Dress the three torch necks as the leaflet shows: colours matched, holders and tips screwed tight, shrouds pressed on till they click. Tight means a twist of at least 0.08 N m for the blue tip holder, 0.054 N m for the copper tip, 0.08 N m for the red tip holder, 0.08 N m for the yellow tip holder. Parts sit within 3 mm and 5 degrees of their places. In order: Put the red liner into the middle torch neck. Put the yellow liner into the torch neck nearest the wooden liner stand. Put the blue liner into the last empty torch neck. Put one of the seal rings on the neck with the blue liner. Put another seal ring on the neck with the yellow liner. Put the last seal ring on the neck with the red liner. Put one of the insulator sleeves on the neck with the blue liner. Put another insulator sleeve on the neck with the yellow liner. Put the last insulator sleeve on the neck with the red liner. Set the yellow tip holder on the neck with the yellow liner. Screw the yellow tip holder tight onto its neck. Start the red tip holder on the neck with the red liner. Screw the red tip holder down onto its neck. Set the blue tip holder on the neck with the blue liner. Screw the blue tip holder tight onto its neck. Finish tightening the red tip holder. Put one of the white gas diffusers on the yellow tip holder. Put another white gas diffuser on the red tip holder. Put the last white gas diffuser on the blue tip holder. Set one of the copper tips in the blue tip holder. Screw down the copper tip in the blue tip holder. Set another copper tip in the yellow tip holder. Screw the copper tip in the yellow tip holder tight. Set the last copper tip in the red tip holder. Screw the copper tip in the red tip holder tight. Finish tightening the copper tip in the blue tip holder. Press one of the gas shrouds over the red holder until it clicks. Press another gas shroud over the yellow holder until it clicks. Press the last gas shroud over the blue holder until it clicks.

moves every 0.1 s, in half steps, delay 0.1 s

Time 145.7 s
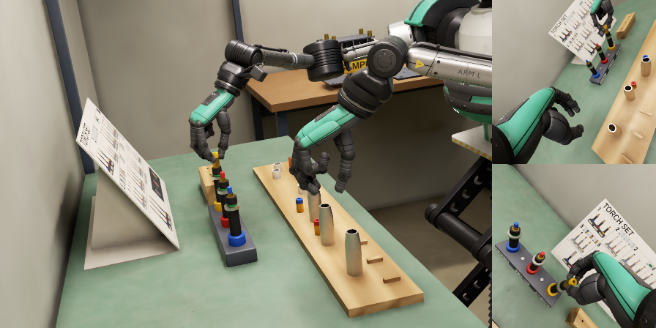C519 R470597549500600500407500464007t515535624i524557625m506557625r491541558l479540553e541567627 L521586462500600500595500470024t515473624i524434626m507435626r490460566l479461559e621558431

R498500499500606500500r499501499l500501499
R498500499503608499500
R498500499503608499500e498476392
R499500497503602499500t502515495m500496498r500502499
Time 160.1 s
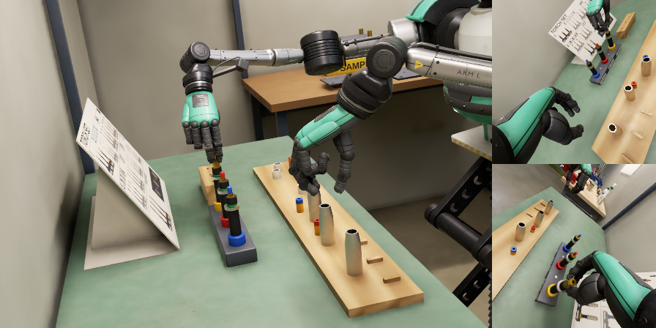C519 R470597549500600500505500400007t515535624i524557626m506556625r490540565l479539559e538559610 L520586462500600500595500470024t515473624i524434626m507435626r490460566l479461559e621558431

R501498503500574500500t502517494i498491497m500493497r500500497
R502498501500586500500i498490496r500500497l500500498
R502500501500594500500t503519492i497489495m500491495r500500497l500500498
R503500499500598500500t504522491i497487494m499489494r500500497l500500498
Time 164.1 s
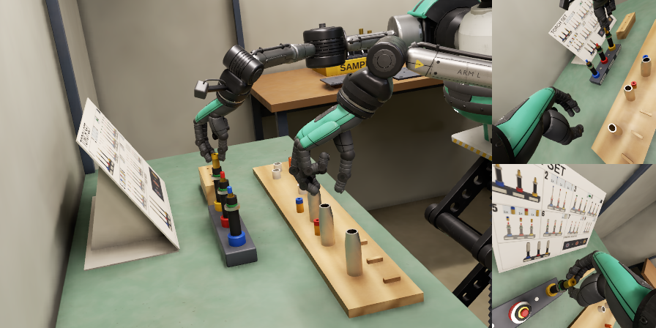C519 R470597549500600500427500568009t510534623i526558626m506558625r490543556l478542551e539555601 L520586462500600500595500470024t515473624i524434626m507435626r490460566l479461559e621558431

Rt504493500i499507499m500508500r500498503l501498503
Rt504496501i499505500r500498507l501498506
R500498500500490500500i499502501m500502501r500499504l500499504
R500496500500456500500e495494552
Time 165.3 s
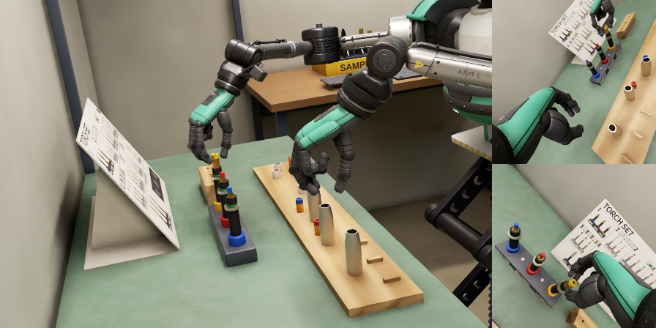C519 R470596548500600501414501448022t515528624i524565625m507566626r490541565l479540559e540558629 L520586462500600500595500470024t515473624i524434626m507435626r490460566l479461559e621558431

R503500497521466519500
R507498494525482524500
R506502496527486525500
R505502498524486526500
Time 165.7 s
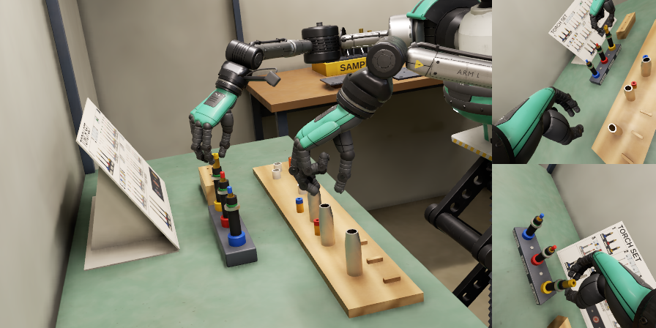C519 R470597548485598515430500429022t515528624i524565625m507566626r490540566l479540559e540557629 L520586462500600500595500470024t515473624i524434626m507435626r490460566l479461559e621558431

R505502498524486528500
R505502498524486528500
R505502498524486528500
R505502498523486530500
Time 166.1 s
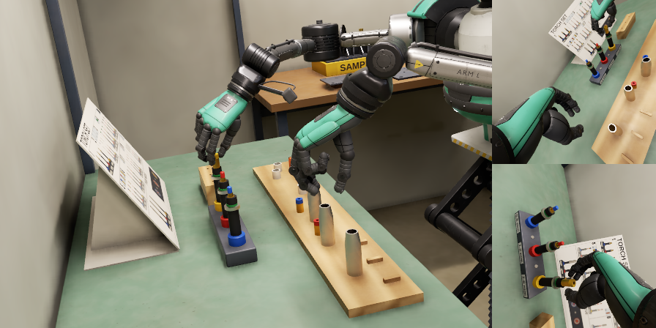C519 R470597548464589529438500422022t515528624i524565625m507566626r490540566l479540559e540556629 L520586462500600500595500470024t515473624i524434626m507435626r490460566l479461559e621558431

R505502498521486529500
R507504498518486526500
R504504500515488523500e501494503
R502502501510494514500
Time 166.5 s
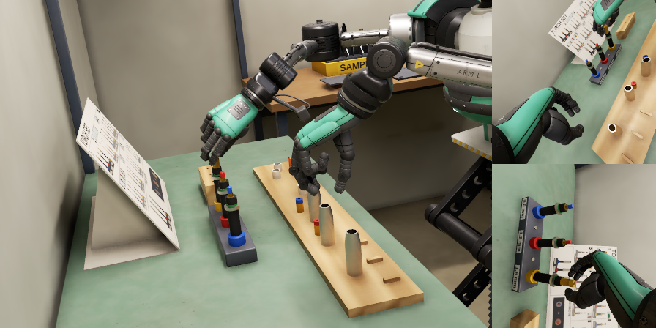C519 R471597548444575536446500416022t515528624i524565625m507566626r490540566l479540559e540555630 L520586462500600500595500470024t515473624i524434626m507435626r490460566l479461559e621558431

R502500501504498506500
hold
R500500500
hold
hold
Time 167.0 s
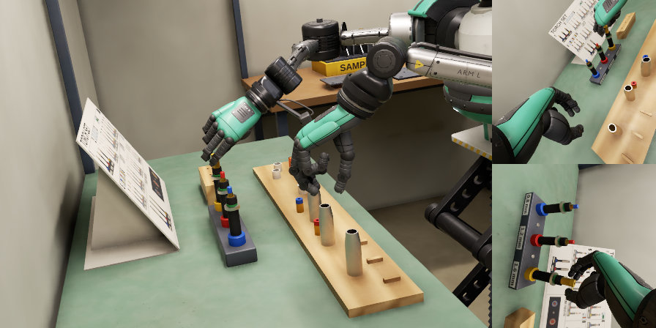C519 R471597548440571537447500415022t515528624i524565625m507566626r490540566l479540559e541555630 L520586462500600500595500470024t515473624i524434626m507435626r490460566l479461559e621558431

R501502498499498502500t500502500i500498500m500498500
R501506498t501505499i500497499m500497499
R500508500t500501500i500498500m500497500
Rt500504500i500496500m500495500
Rm500495500
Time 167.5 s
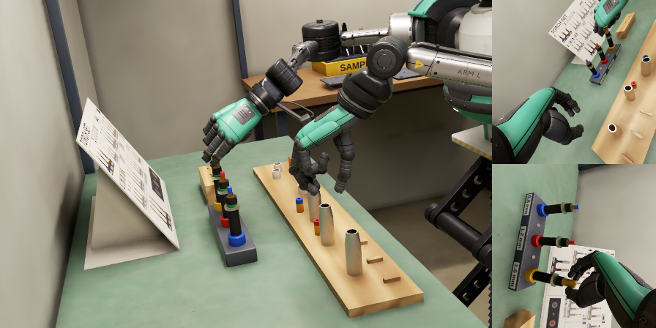C519 R471598548439571536448500415017t515531624i524563625m507563625r490540566l479540559e541555630 L520586462500600500595500470024t515473624i524434626m507435626r490460566l479461559e621558431

Ri500495500m500494500
Rt500499500i500495500m500495500
Ri500497500m500499500
Rt501514496i499495498m499494497r500500499l500500499
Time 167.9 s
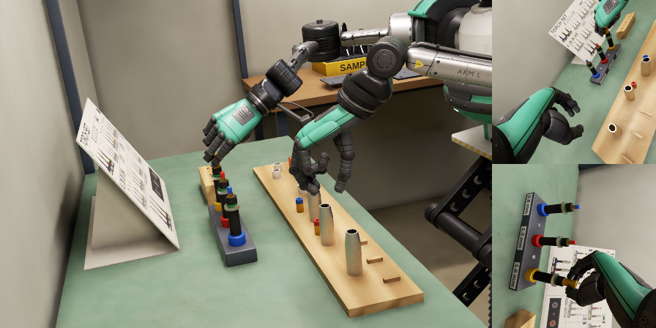C519 R471598548439571536448500414012t515531624i524559626m507557626r490540566l479540559e541555630 L520586462500600500595500470024t515473624i524434626m507435626r490460566l479461559e621558431

Rt503527489i498490495m499489493r500500497l500500497
Rt504535484i497485493m499485491
R500498500500502500500r500500497
R501498498502516501500i497484493m498485491r500500497l501501498
R500498496502532501500l501501498
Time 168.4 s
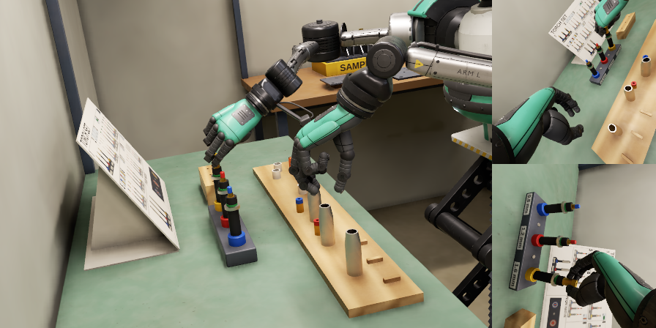C519 R471598548440571537448500415007t516535623i524558625m508557625r490540563l479540556e541555630 L520586462500600500595500470024t515473624i524434626m507435626r490460566l479461559e621558431

R498498495500540500500r500500497l501501498
R498498493500540500500m502486493r500501497l500500498
R498498493502540501500
R498498495502540501500i495485494m501487493r500501497l500500498
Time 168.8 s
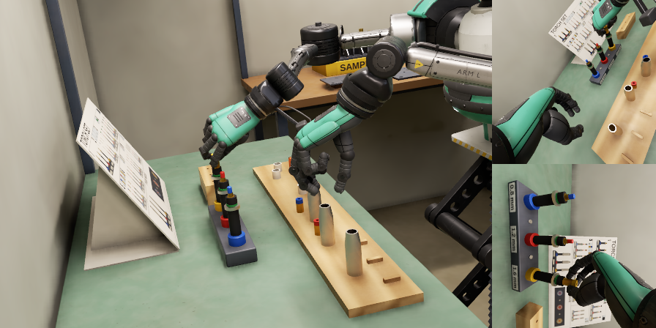C519 R470598548451571551428500431006t514535624i526557624m504555624r490540559l479541554e539556621 L520586462500600500595500470024t515473624i524434626m507435626r490460566l479461559e621558431

R500498494502540501500
R501498492502540501500e501496434
R500496494502542501500t508532485r500501499l500501499
R500496494502538501500
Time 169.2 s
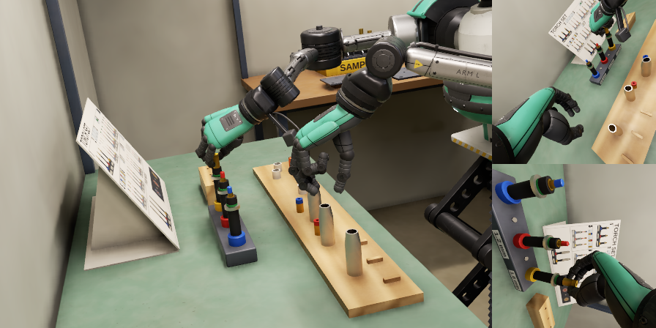C519 R470598548468571563411500454006t512535623i525557624m506555624r490541557l479541552e538556608 L520586462500600500595500470024t515473624i524434626m507435626r490460566l479461559e621558431

R502496494500524500500
hold
R504496495502502501500t510532484i496484493m500488493r499501499
hold
